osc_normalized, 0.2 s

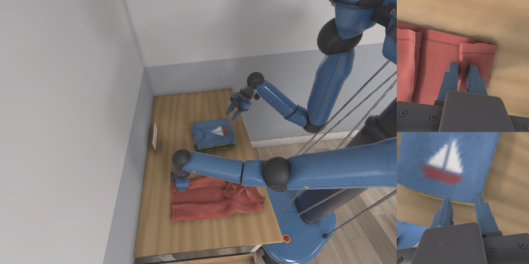R 359 -348 121, 42 0 -91, 44 -87 21, 35. L 650 -29 28, 14 0 -99, -1 -100 -1, 18. Base. Camera 563 336 815, -2 -65 -76, -99 11 -6

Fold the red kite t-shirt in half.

[0.059, 0.136, 0.010, -0.063, 0.001, 0.138, 0.18, -0.003, 0.007, 0.045, 0.000, 0.000, 0.000, 0.61, 0.000, 0.000, 0.000]
